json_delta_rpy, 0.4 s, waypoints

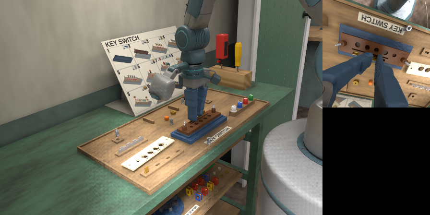R 468 82 52, 0 0 -100, -39 92 0, 10. Camera -243 485 442, 85 -35 -40, -41 -91 -6

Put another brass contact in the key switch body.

{"arm": {"position": {"x": 0.0, "y": 0.0, "z": 1.0}, "rotation": {"roll": 0.4, "pitch": 0.2, "yaw": 0.0}, "grip": 0.28}}
